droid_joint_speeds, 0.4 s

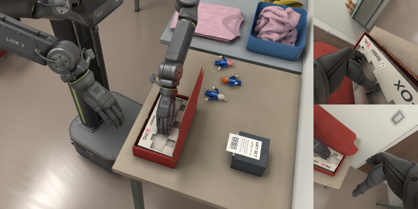R joints 16 122 -27 128 86 -33 39, 414 -391 1089, 0 0 -100, 100 0 0, 81, tips 13 -10 103, 18 89 104, 3 90 105, -11 90 102, -24 88 86. L joints 74 -2 -111 71 -116 29 -172, 482 -179 837, 17 2 -99, -20 98 -2, 81, tips 12 11 103, 18 -87 105, 3 -86 105, -10 -85 102, -24 -87 86. Torso joints 766. Base. Camera 796 -738 1760, -33 52 -79, 85 53 0

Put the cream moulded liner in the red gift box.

[0.00, 0.00, 0.01, 0.00, 0.00, 0.00, 0.00, 0.00, 0.000, 0.000, 0.000, 0.000, 0.000, 0.000, 0.000, 0.000, 0.000, 0.000, 0.000, 0.000, 0.000, 0.000, 0.000, 0.01, -0.10, -0.23, -0.17, 0.13, -0.21, 0.01, 0.13, 0.000, 0.000, 0.002, 0.000, 0.000, 0.000, 0.000, 0.000, 0.000, 0.000, 0.003, 0.001, 0.000, 0.000, 0.000, -0.001, 0.000, 0.000, 0.000]
